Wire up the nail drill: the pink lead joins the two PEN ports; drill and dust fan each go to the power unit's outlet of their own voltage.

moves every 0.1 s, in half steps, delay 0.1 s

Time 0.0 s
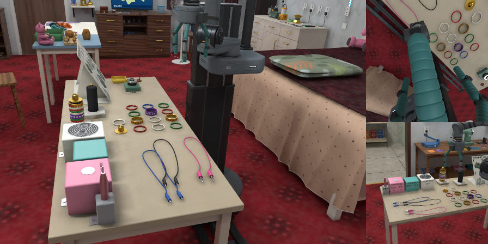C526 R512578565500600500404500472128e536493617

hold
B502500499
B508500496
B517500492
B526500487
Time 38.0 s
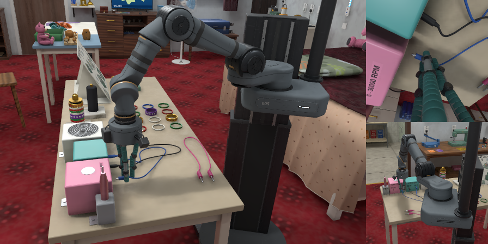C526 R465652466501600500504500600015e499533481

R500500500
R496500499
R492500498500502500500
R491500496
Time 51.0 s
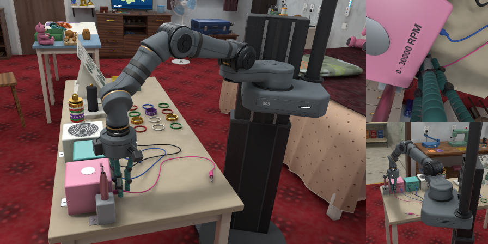C526 R463652447502600501506499600018e499545476

R464498489497498505500
R458498488497498505500
R453498489
R494506499500500500500
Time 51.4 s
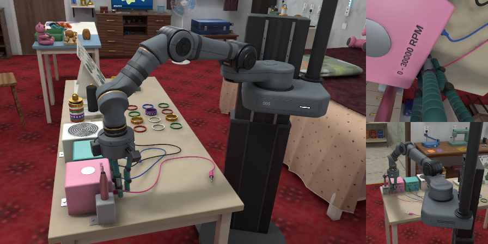C526 R463652447505600502507498600018e498547476

hold
hold
R494504499
hold
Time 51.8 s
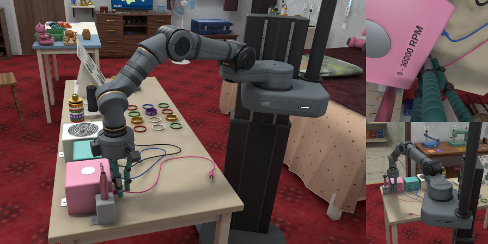C526 R463652447505600502507498600018e498546476

hold
R498504500
R502504500
R504504501
hold
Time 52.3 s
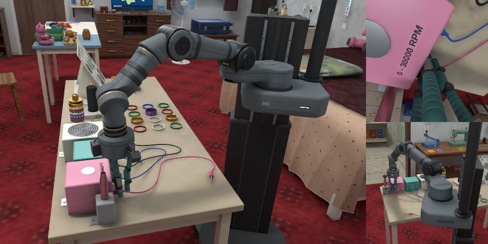C526 R463652447505600501507498600018e498546476

hold
R504502501500500498512
hold
hold
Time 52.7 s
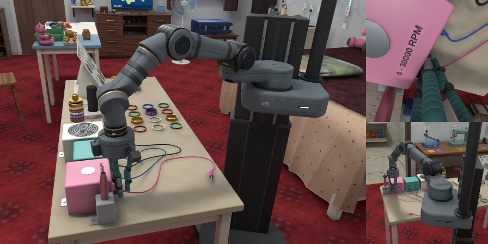C526 R464652447505600501507498600019e498546476

hold
hold
hold
R504490501500500500497
R513462505
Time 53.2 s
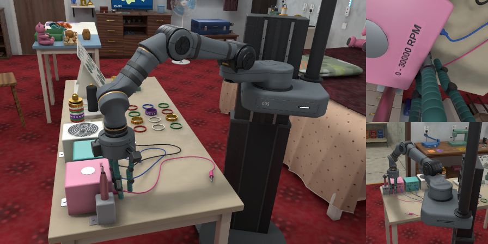C526 R464653447505600501507498600030e498546476

R532442512500490502500
R564442526499468506500
R586460542498448508500
R594484554497436503500
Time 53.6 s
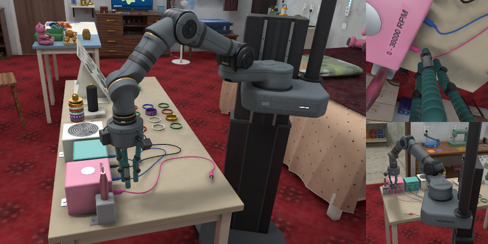C526 R471643450502600501496499600027e504532479

R590504559500432500500
R582512559502430499500
R579514556503430497500e529482526
R579516556501430496500
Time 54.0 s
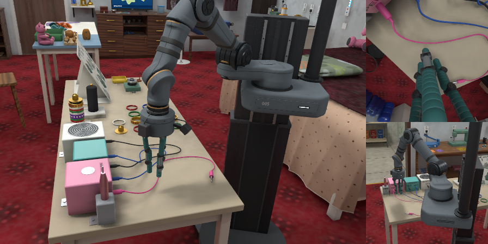C526 R491642462499600500449500586027e514520486

R578516558500430498500
R578516558500430498500
R582516559500432498500
R585516564500434498500
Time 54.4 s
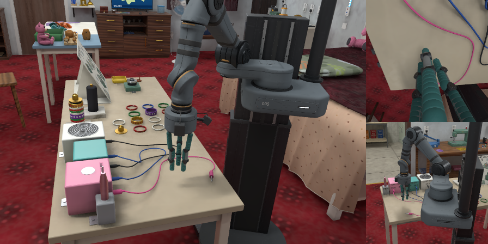C526 R508645474499600500412500548027e521516490

R582514561502442499500
R566512549502458499500
R546510532502474499500
R523504516
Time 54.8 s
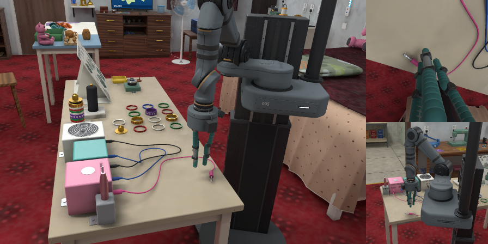C526 R525648486500600500400500506027e528516491

R507500504500498498500
Re516506545
R498502500
R502504500500504498500
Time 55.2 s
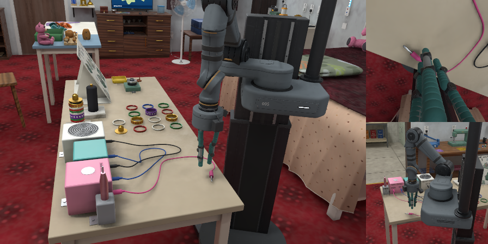C526 R528649488500600500400500502027e530516491

R516510502500516500500
R528518503500528500500
R535522507500534500500
R530526503500530500500
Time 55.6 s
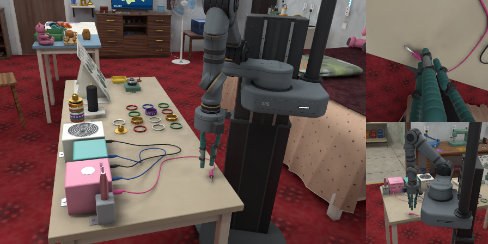C526 R531651489500600500401500513027e532519488

R516532502500516500500
R506536501
R500530500
R500520500
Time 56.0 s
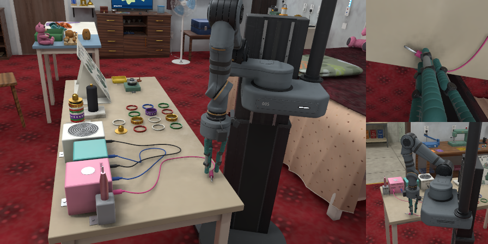C526 R536658489500600501404500527027e534526482

R500508500e503506528
Re505498530
R500502502500500500490
R500502502500500500473
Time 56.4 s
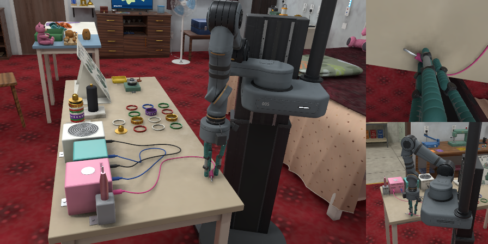C526 R536660489500600500404500527027e534528483

hold
hold
hold
hold
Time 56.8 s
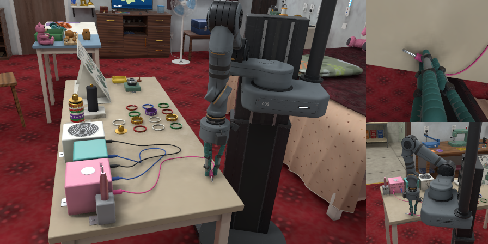C526 R536661489500600500404500527019e534528484

hold
hold
R500470498500504500500e506468526
R497442495500508498500
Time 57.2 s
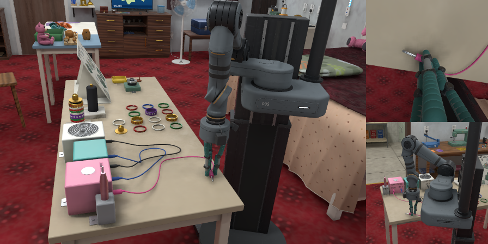C526 R536661489500600500404500527018e534528484

R482442481500518498500
R464458462500528500500
R455468450502532500500
R455482448502534500500
